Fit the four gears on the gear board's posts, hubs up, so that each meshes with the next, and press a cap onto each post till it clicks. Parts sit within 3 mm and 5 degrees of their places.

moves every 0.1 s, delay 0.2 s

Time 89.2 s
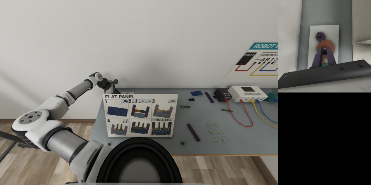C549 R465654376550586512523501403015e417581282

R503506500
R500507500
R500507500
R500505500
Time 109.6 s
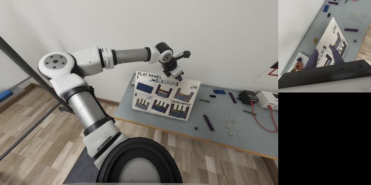C549 R562598360557578524538500408042e443547311

R529528457e518508518
R528533460500500500500e520519523
R528537464e525524526
R526541468e529524526
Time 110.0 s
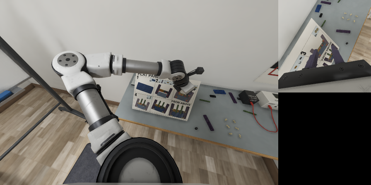C549 R573608341558578524538500408042e448549316

R525544471
R525546473
R524548475
R524548476501499500500
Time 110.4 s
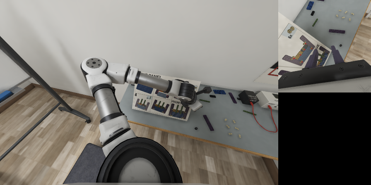C549 R583625328558578524538500408042e460559327

R524548477
R524548477e537545511
R522547478e534544506
R518542484e527538502
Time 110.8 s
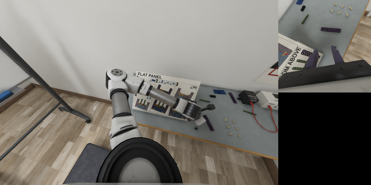C549 R593645318558578525539500408042e474577335

R514536491e518530500
R510530498e511521499
R507525501e507517498
R503514502e501509499
